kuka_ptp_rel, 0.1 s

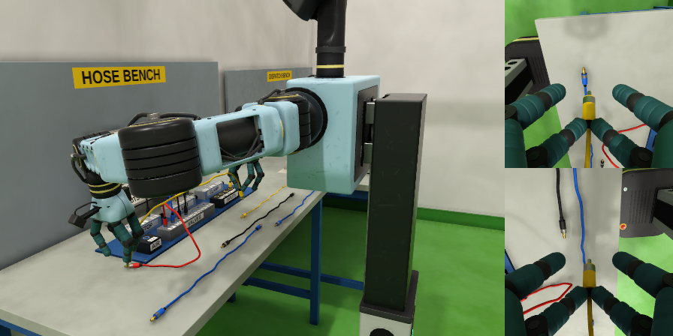R joints 100 63 -110 131 90 -69 -110, 364 -164 207, 1 18 -98, -100 7 0, 40, tips 19 -28 131, 19 29 131, -19 10 132, -19 -9 132. L joints 87 84 -95 116 95 -78 -153, 397 328 207, -1 -17 -99, 100 -7 1, 40, tips 19 28 131, 19 -28 131, -19 -9 132, -19 9 132. Torso joints 834. Base. Camera -185 890 574, 43 -87 -25, -90 -43 -2

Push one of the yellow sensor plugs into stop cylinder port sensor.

R: PTP_REL {A1 -0.04, A2 -0.10, A3 0.01, A4 0.06, A5 -0.06, A6 0.03, A7 0.17}
R: GRIP(40.3)
L: PTP_REL {A1 0.02, A2 0.05, A3 0.01, A4 0.16, A5 -0.01, A6 -0.02, A7 0.11}
L: GRIP(40.6)
